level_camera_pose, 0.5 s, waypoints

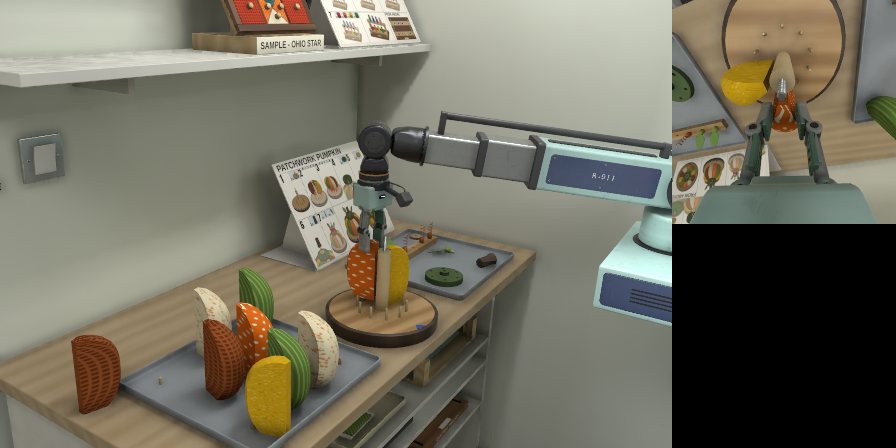R 89 487 1337, 1 100 0, -73 1 -68, 30. Base. Camera 661, 1 32 95, 100 -2 0
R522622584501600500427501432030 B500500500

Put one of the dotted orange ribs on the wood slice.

R522625584500600500427501432040
